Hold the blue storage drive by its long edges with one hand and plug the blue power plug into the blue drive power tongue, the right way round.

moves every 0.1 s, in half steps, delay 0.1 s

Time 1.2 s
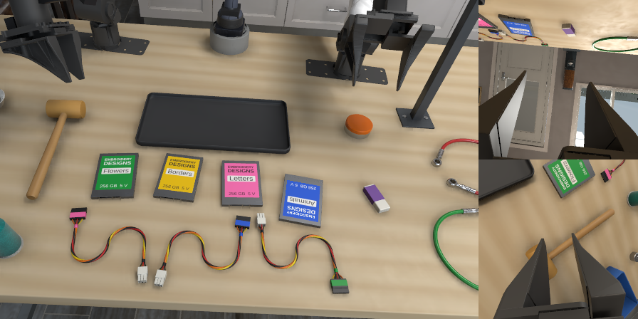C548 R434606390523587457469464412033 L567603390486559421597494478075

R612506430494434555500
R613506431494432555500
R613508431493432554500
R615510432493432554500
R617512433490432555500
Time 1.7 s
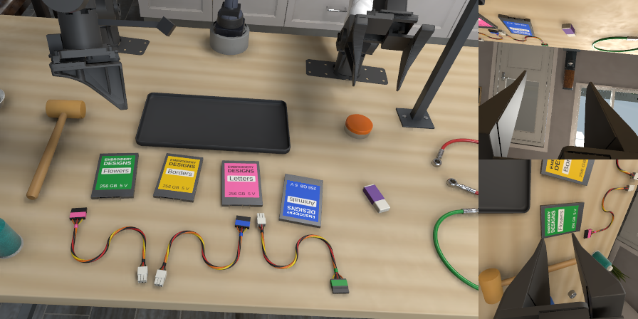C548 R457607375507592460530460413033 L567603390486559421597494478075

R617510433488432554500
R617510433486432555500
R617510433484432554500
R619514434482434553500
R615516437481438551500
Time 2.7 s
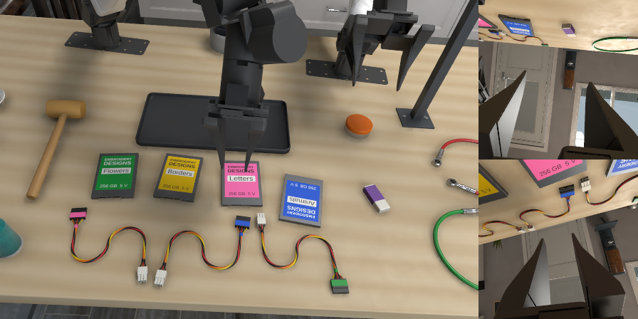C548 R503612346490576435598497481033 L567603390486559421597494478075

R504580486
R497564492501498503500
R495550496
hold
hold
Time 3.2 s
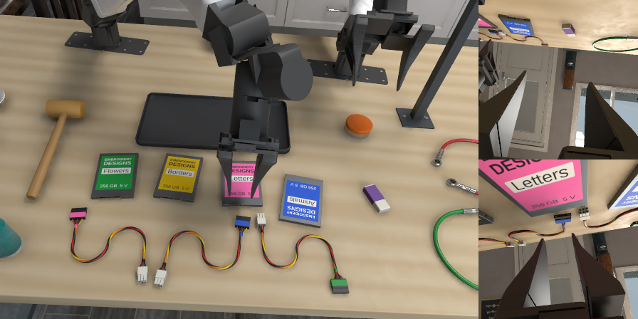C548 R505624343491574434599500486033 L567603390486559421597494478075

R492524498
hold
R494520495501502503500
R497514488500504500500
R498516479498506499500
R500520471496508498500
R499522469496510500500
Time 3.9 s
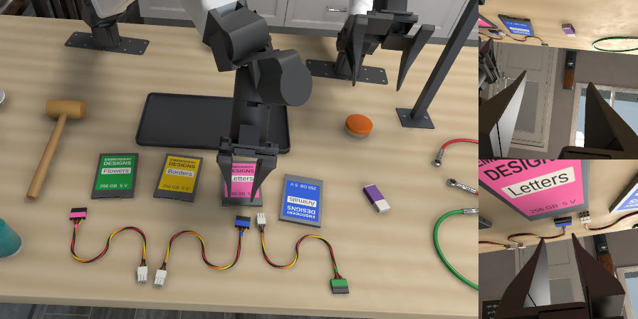C548 R505626342490574434599499485033 L567603390486559421597494478075

R499524469496510500500
R498522471496508500500
R496524476497506501500
R494524480
R497524483498502499500
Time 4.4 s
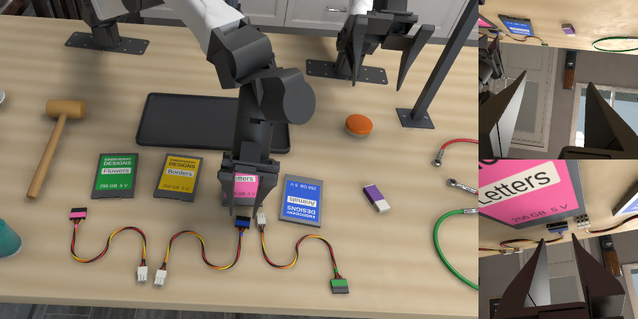C548 R506629336488572432598498481033 L567603390486559421597494478075

R498522486
R499524488
R496526494
hold
hold
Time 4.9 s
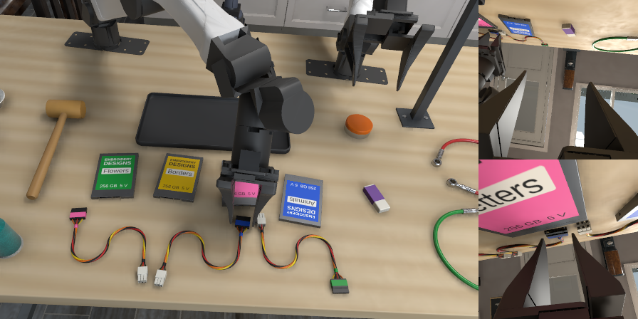C548 R506631335488572432598497480033 L567603390486559421597494478075

hold
R497508497499500502500
R498502499
R500498500497500501500
R502496501
R500496500497500501500
R501494498
hold
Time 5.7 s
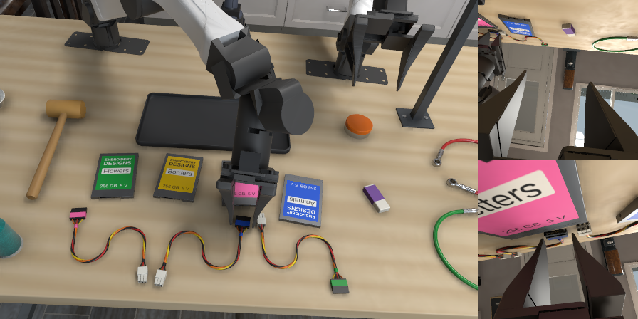C548 R507632335488572431598497480033 L567603390486559421597494478075

R503492499
hold
hold
R501494498
hold
R503496499
R502496501497500501483
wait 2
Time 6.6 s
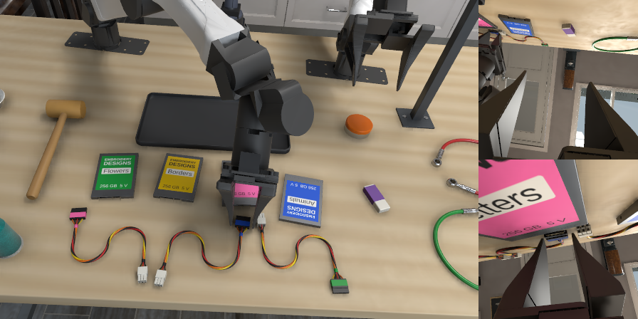C548 R507632335489571431598497480024 L567603390486559421597494478075

hold
R500492500
R502482501
R504470502498500499490
R501452507
R500436515
R494418528498500499500
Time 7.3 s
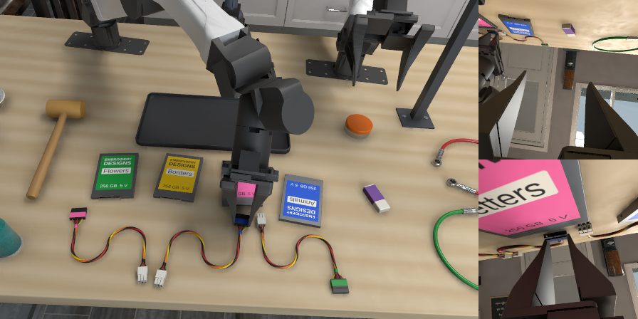C548 R506631335488572432598498480023 L567603390486559421597494478075

R489400539500500500500
R485384546
R484376550
R485380552501498498500
R488388554501494498500
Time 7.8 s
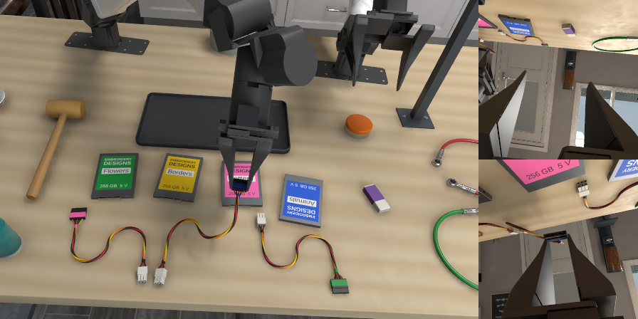C548 R504614343488573433598498481023 L567603390486559421597494478075

R493408554501484498500
R499428555501472498500
R501454560500456500500
R507472561498444499500 L499500497
R513484563497436501500 L489498486502500501500
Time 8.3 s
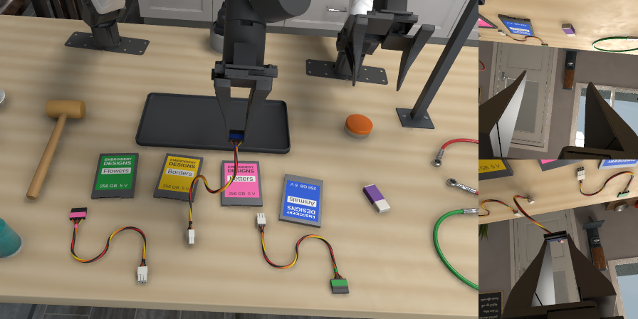C548 R502599353497574433600499495023 L567603390486559421597494478075

R515488562498434499500 L476496471504498500500
R515490562498432499500 L449498452511498501500
R515492562498432499500 L429500434513496500500
R516490560496432498500 L412504419517496501500
R512490559495432497500 L402508413520496500500
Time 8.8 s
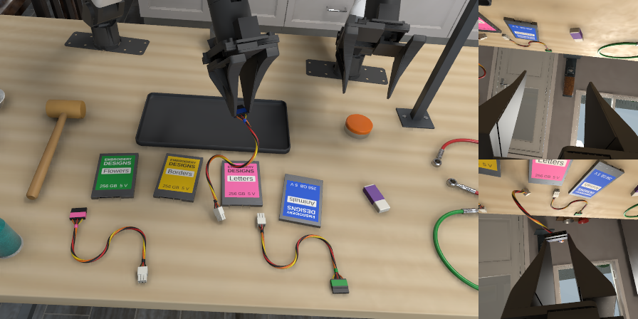C548 R504598366528575440591500541023 L560604384486565425597495478075

R512490559495432497500 L397516413524496500500
R512490561496432498500 L398520415525496498500
R511490562498432499500 L403524420522498499500
R510492564499434497500 L416532430521498498500
R511492567499432497500 L438552449518498499500
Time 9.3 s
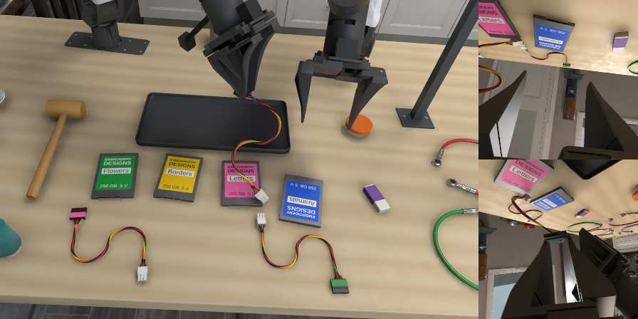C548 R507598379553575460560500580023 L540608367488577438598498480075

R511492567499432497500 L460572468513500500500
R509500566499436497500 L479578479509500500500
R504514563501444498500 L489572482
R500532553499458497500 L495560491
R497546540498470495500 L498550499
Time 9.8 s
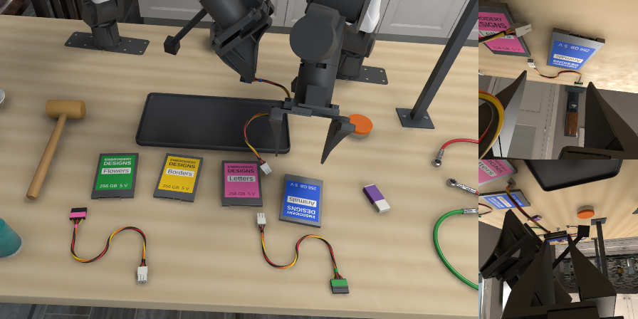C548 R509599391566574488517500598023 L532620359489582444598499480075

R491562529499484493500 L499534502
R488576521
R485592522503498495500 L502514501
R483602523504500495500
R483592518
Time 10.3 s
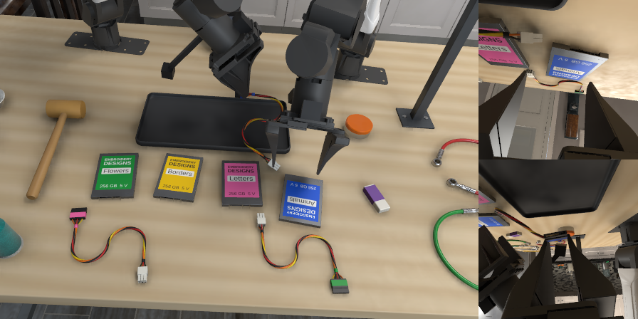C548 R507613397568573497505499600023 L532625359489582444598500480075

R486582516503500497500
R490566511503500497500
R493554510
R494538508
R497526505
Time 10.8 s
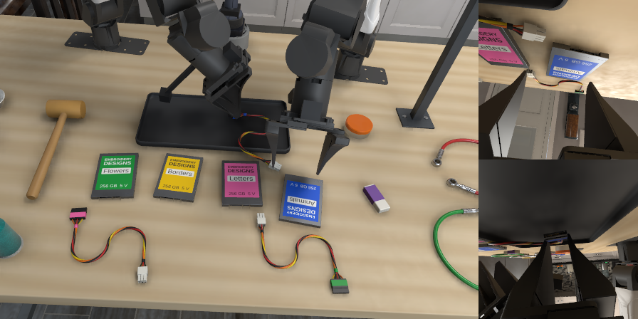C548 R504630401569572498505498600023 L532625358489582444598500480075

hold
L501512503
hold
hold
L511518494
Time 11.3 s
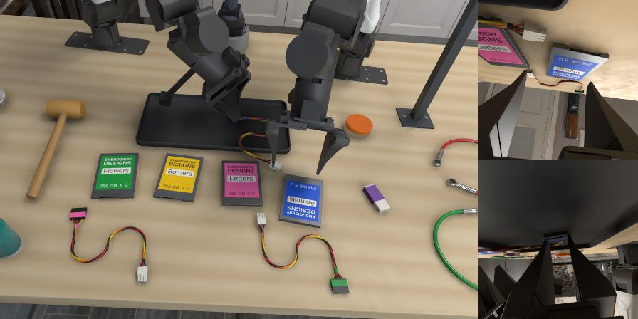C548 R504631401570572498505498600023 L532625359489582444598500480075

L521524488503502499500
L529526480
L527524480502504501500
L520518485
hold
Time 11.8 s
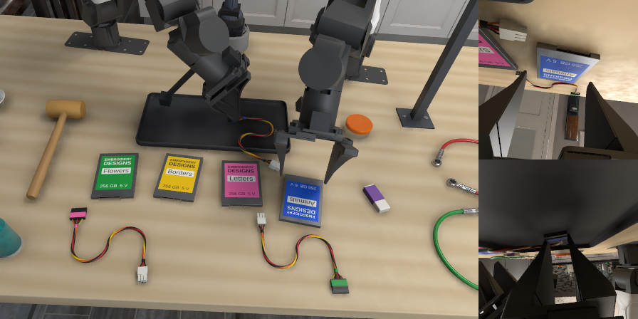C548 R504631401570572498505498600023 L535627355488582445598500479075

L505512498
hold
hold
L501512494504500500500
L499516488507500499500
L497520483510500498500
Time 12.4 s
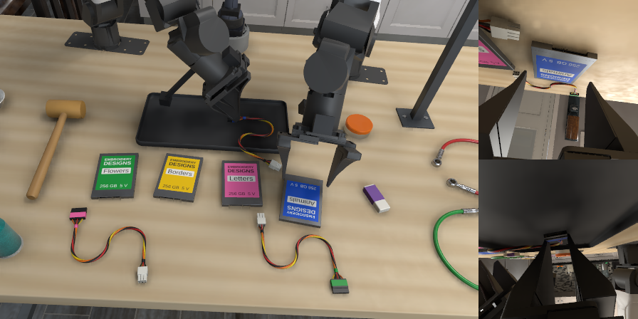C548 R504631401570572498505498600023 L536628355488583445598500479075

L497522479508500497500
L497526483
L500530491504500500500
L501526494
L501520494
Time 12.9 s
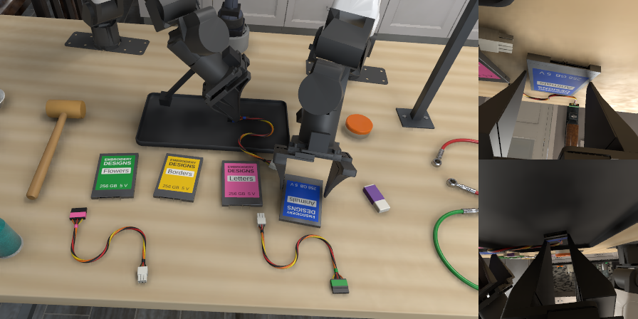C548 R504631401570572498505498600023 L536633353490586450598500479075

L501520494
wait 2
R496516505
R496522505
R497524505
R496526505504500502510 L501520494500500500487
hold
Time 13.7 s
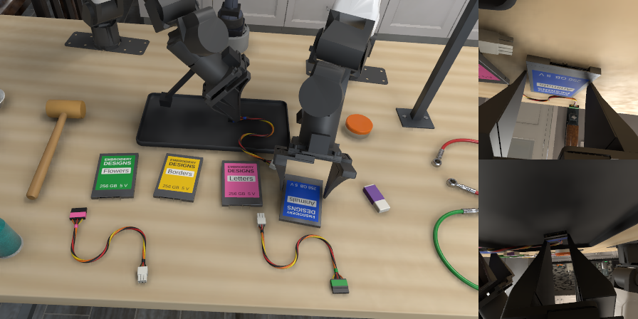C548 R505631401571571497505499600023 L536633353489586450598500479075

L503522495
hold
R488522512 L503518497
R489498506503500503500 L502496496500500500490
R489472499501500503500 L497474497497500501500
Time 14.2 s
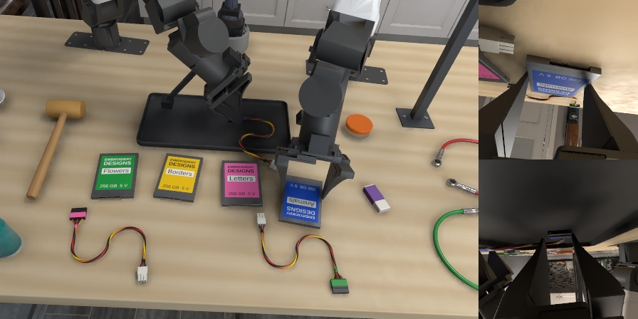C548 R506631400572570497505500600033 L535633352489585449598500479069

R485450500499500502500 L489456504
R481430493 L478436510
R466416487494506499500 L460420519
R449414487495514502500 L444414529491508505500
R419434493499528506500 L435432549494522504500
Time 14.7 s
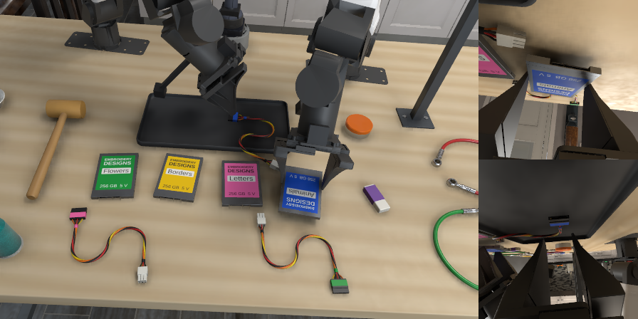C548 R501624400570572497506498600033 L533628356490587451598500479069

R393458499507538510540 L433456564497538501500
R374476501508548512540 L424474568497552501500
R363488505509552513529 L422488568497562503500
R360492503508554515500 L421496571497566503500
R360492501508554515500 L419498570497568503500
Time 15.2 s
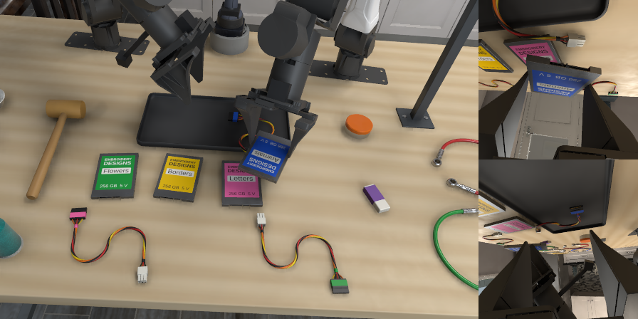C548 R480614398562576480532498595075 L519620368475586455588501452069

R360492501509554513500 L415502569497570503500
R364490503509554513500 L415506569498570504500
R371484498508554512500 L415506569498570504500
R382480494504550511500 L414506571499570502500
R405482496503540508500 L413502570498570504500
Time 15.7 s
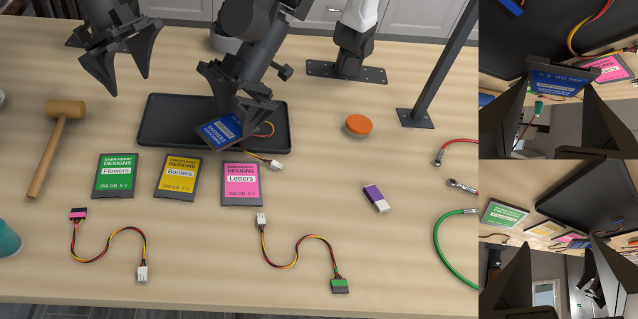C548 R452611396544582462566499575075 L503621383456585473554501416069

R431482497501528507500 L413500568498570504500
R460484497 L420504564497566505500
R480486495 L429514558498558504500
R491488496497504501500 L449534547499544502500
L468550536500532500500
